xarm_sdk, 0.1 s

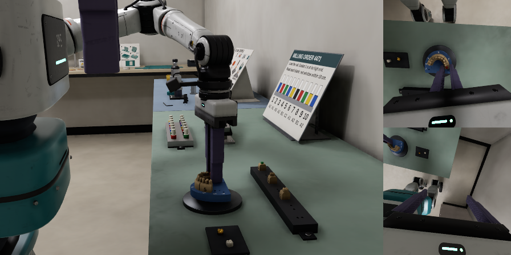R 231 -286 323, 0 0 -100, 0 -100 0, 128. L 424 101 49, 0 0 -100, -11 99 0, 16. Base. Camera 246 -646 336, 17 96 -23, 98 -18 -2
right.set_servo_cartesian([231.0, -285.8, 322.7, -179.9, 0.0, -0.1])
right.set_gripper_position(850)
left.set_servo_cartesian([424.3, 100.7, 49.3, -180.0, -0.3, -173.7])
left.set_gripper_position(109)
base.move(0.0, 0.0, 0.0)

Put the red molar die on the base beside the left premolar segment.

right.set_servo_cartesian([231.1, -285.9, 322.7, -179.9, 0.0, -0.1])
left.set_gripper_position(208)
